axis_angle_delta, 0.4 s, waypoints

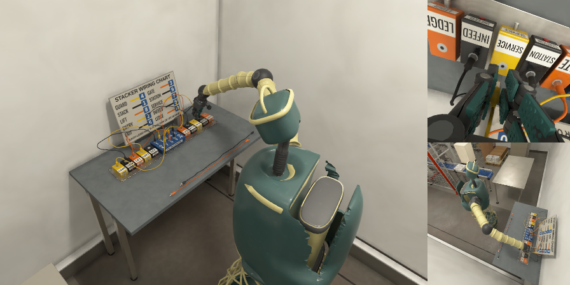R 914 -653 972, 37 -7 -93, 15 99 -1, 14. Base. Camera -202 829 2212, 42 -65 -63, -83 -55 1

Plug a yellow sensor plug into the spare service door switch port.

position: 0.2 0.6 -3.6; rotation: -0.98 -0.15 -0.15 0.1; gripper: 0.0
base: 0.0 0.0 0.0
